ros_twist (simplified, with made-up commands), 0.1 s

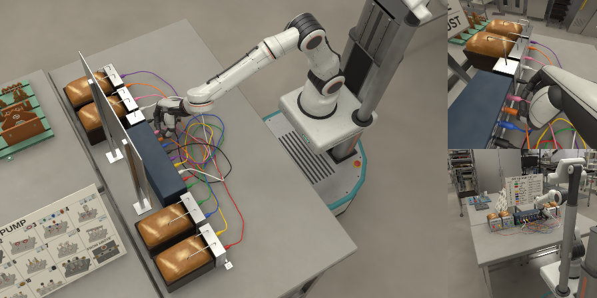R 734 -128 43, 45 15 -88, -6 -98 -20, 0, tips 22 55 154, 26 76 156, 9 63 90, -14 60 80, -31 59 72. Base. Camera 1070 799 1583, -29 -42 -86, -86 51 4

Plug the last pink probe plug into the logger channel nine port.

twist: {linear: {x: 0.001, y: -0.007, z: -0.013}, angular: {x: 0.00, y: 0.00, z: 0.00}}
gripper: {position: 0.000}
thumb: {thumb_x: 0.000, thumb_y: 0.000, thumb_z: 0.000}
index: {index_x: 0.000, index_y: 0.000, index_z: 0.000}
middle: {middle_x: 0.000, middle_y: 0.000, middle_z: 0.000}
ring: {ring_x: 0.000, ring_y: 0.000, ring_z: 0.000}
little: {little_x: 0.000, little_y: 0.000, little_z: 0.000}
cmd_vel: {linear: {x: 0.000, y: 0.000}, angular: {z: 0.00}}
